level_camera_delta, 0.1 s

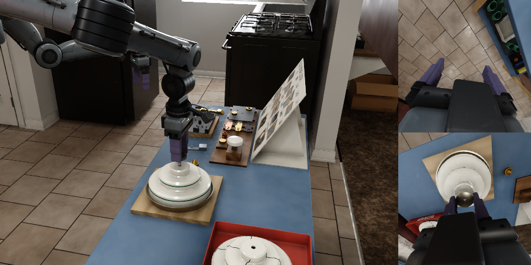R -50 537 925, 0 100 0, 31 0 95, 40. L -245 555 1554, 0 100 0, 49 0 -87, 94. Base. Camera 684, 0 45 89, 100 -1 0

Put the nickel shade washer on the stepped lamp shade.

R500502500500500500490 L500500500 B500500500
